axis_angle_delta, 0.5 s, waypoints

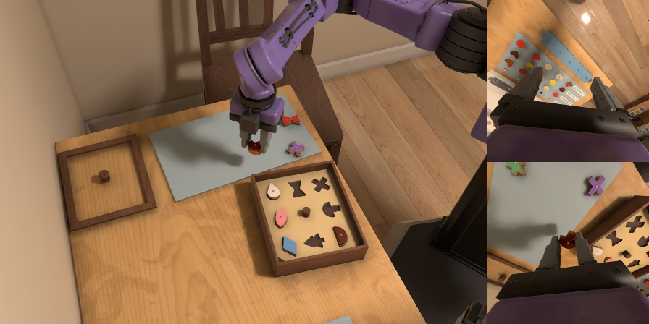R 371 -514 889, 0 0 -100, -25 97 0, 31. L 581 4 1028, 0 0 -100, 0 100 0, 94. Base. Camera 921 -141 1694, -49 -36 -80, -59 80 0

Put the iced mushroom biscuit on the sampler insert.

right position: 1.0 15.2 0.3; rotation: -0.02 0.02 -1.00 14.9; gripper: 2.6
left position: 0.0 0.0 0.0
base: 0.0 0.0 0.0
